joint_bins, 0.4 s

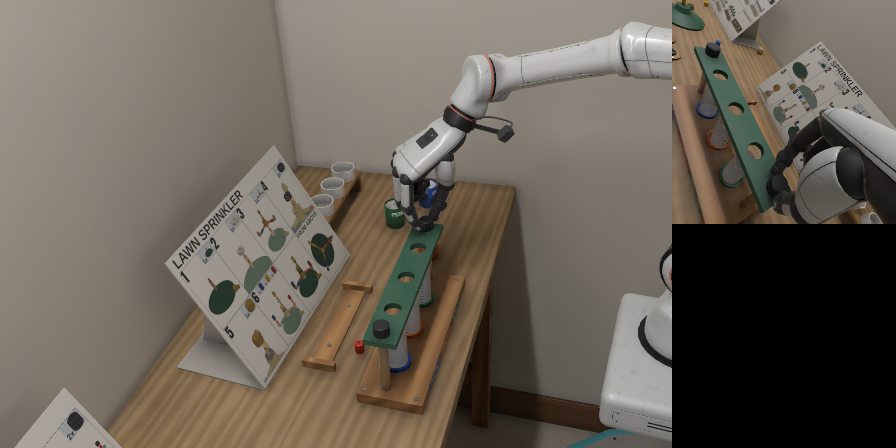R joints 17 -1 113 22 61 -93, 559 -22 179, 0 -1 -100, 77 64 0, 6, tips 11 47 177, 33 84 178, 10 64 99, -14 59 89, -31 58 80. Torso joints 431. Base. Camera 147 1163 1046, 38 -73 -57, -91 -40 -9

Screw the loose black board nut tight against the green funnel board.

128 128 128 128 128 128 0 132 128 127 124 129 129 128 128 128 128 128 128 128 128 128 128 128 128 128
